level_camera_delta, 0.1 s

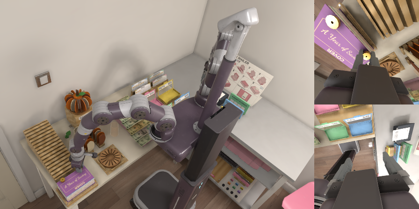R 491 1062 1339, 0 100 0, 71 0 70, 94. L -263 1322 734, 1 100 0, 10 0 100, 22. Base. Camera 1434, 9 71 70, 99 -13 0

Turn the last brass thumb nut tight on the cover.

R500500500 L500500500501553500492 B500500500
